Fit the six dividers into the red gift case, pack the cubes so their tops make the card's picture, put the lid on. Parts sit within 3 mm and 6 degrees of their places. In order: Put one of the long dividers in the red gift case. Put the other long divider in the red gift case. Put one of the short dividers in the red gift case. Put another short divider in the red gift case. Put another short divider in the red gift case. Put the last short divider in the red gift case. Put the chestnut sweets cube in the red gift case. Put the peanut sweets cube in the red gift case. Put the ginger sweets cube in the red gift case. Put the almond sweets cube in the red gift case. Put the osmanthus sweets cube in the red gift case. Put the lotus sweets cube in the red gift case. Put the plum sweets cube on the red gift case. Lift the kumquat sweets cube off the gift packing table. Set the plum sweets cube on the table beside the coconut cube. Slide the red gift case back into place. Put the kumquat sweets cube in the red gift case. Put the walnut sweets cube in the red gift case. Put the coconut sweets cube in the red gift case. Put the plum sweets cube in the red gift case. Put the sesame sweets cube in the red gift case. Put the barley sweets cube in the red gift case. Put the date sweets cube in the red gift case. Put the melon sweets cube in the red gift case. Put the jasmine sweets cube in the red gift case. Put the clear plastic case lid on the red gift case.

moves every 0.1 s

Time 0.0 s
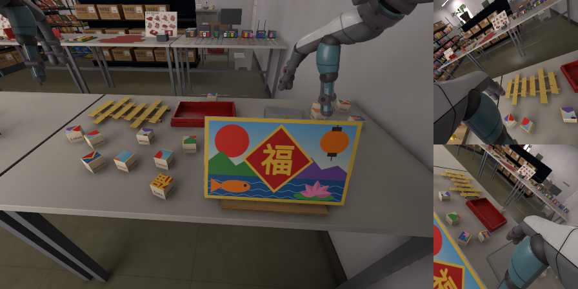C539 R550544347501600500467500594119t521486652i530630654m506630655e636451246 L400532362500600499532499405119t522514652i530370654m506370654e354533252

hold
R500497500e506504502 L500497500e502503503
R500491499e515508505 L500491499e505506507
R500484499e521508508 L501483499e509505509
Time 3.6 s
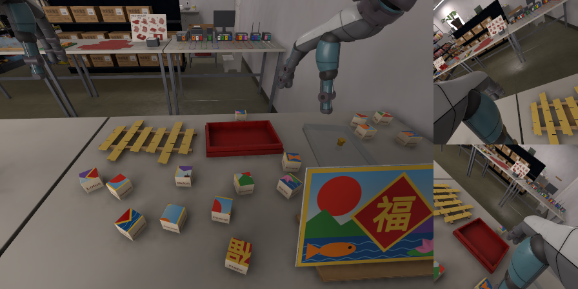C539 R550543348501600500467500594119t521486652i530630654m506630655e637452247 L400531363500600499532499405119t522514652i530370654m506370654e356537256

B538530489
B533526490
B528521492
B521517494
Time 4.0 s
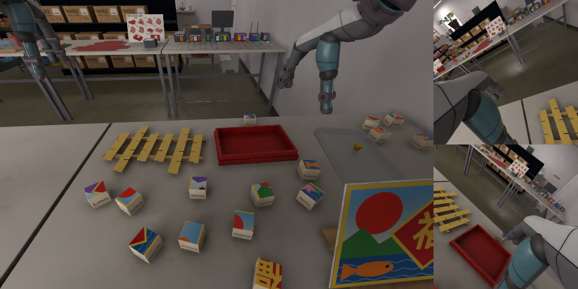C539 R550543348501600500467500594119t521486652i530630654m506630655e637452247 L400532363500600499532499405119t522514652i530370654m506370654e356537256

B515512496
B508507498
hold
hold
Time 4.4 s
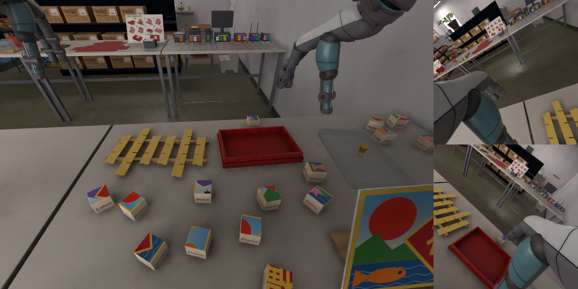C539 R550543348501600500467500594119t521486652i530630654m506630655e637452247 L400531363500600499532499405119t522514652i530370654m506370654e356537256

hold
hold
hold
hold
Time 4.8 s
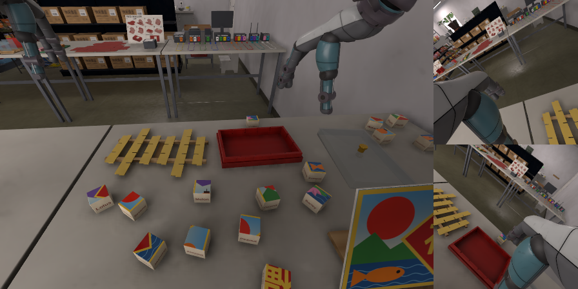C539 R550543348501600500467500594119t521486652i530630654m506630655e636452247 L400531363500600499532499405119t522514652i530370654m506370654e356538256

hold
hold
hold
L503501501500502500500
L511504504500506501500e500496500
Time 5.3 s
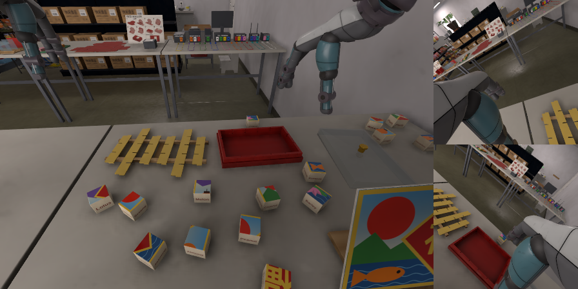C539 R550543348501600500467500594119t521486652i530630654m506630655e636452247 L400532363500600499531499405119t522514652i530370654m506370654e356538256

L522508507499511502500e502491503
L534512510499517502500e503487504
L544516511499522502500e504484505
L550521511499525501500e504481504
